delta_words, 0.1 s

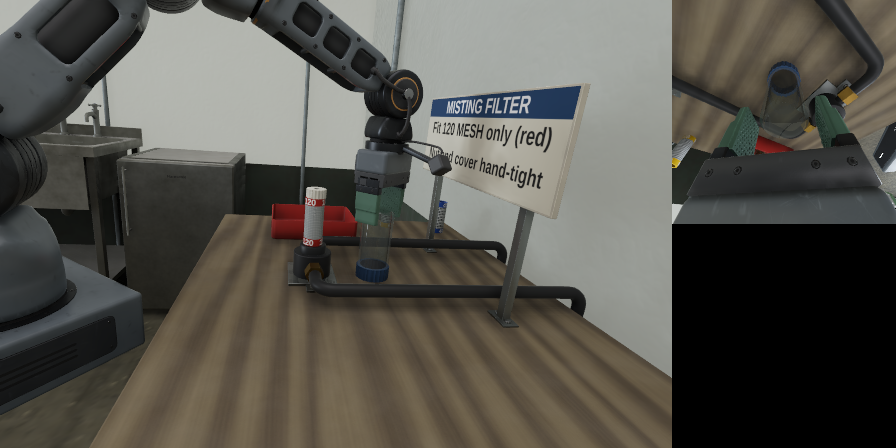R 85 147 604, 0 100 0, -58 0 -82, 71. Base. Camera 264, 2 28 96, 100 -8 0

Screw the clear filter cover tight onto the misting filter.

R down 22 tipaway 0 close 1 B500500500
